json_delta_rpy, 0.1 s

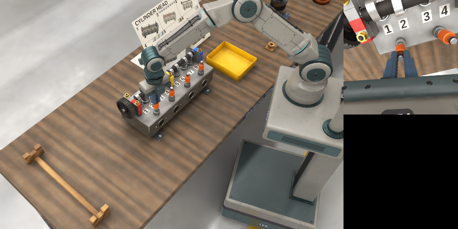R 606 251 202, -1 -1 -100, -55 -83 1, 11. Base. Camera 246 1096 1312, 20 -57 -80, -94 -33 0

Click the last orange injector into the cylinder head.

{"arm": {"position": {"x": -0.2, "y": -0.1, "z": -2.8}, "grip": 0.06}}
